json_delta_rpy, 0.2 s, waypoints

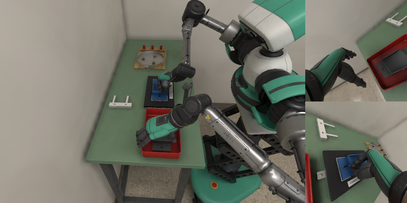R 452 -92 70, 4 -11 -99, 72 -69 10, 0, tips 16 38 124, 25 53 125, 8 53 124, -10 43 56, -22 42 51. L 464 279 168, 0 0 -100, -100 1 0, 96, tips 15 10 124, 21 -102 125, 4 -104 125, -12 -104 121, -28 -102 104. Base. Camera 448 622 695, 6 -70 -71, -100 -7 -2

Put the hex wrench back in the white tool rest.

{"right": {"position": {"x": -0.8, "y": 0.4, "z": -0.3}, "rotation": {"roll": 0.0, "pitch": 0.0, "yaw": -1.5}, "thumb": {"thumb_x": 1.7, "thumb_y": 15.1, "thumb_z": -5.7}, "index": {"index_x": -2.7, "index_y": -8.3, "index_z": -3.4}, "middle": {"middle_x": -1.8, "middle_y": -8.9, "middle_z": -4.9}, "ring": {"ring_x": -0.1, "ring_y": 0.1, "ring_z": -0.5}, "little": {"little_x": 0.4, "little_y": 0.1, "little_z": 0.7}}, "left": {"position": {"x": -0.1, "y": -0.4, "z": 0.1}, "thumb": {"thumb_x": 0.1, "thumb_y": 1.0, "thumb_z": 0.1}, "index": {"index_x": -0.1, "index_y": -1.0, "index_z": 0.2}, "middle": {"middle_x": 0.0, "middle_y": 0.5, "middle_z": 0.2}, "ring": {"ring_x": 0.0, "ring_y": 0.3, "ring_z": 0.0}, "little": {"little_x": -0.3, "little_y": -1.6, "little_z": -0.4}}, "base": {"forward": 0.1, "left": 0.0, "turn_left": 0.0}}
